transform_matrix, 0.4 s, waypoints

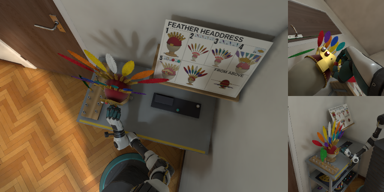R 372 -403 188, 44 -90 7, 39 26 89, 6, tips 17 32 106, 18 61 108, 7 45 62, -10 43 56, -22 42 51. Base. Camera 115 -297 1171, 16 -23 -96, -80 -60 1
matrix: 0.813 0.387 0.435 0.372 0.357 0.258 -0.897 -0.403 -0.459 0.885 0.072 0.188; gripper: 0.006; thumb: 0.017 0.032 0.106; index: 0.018 0.061 0.108; middle: 0.007 0.045 0.062; ring: -0.010 0.043 0.056; little: -0.022 0.042 0.051
base: 0.000 0.000 0.000

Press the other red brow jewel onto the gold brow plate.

matrix: 0.813 0.388 0.435 0.374 0.357 0.258 -0.898 -0.409 -0.460 0.885 0.071 0.187; gripper: 0.000; thumb: 0.017 0.036 0.104; index: 0.019 0.053 0.104; little: -0.021 0.041 0.052
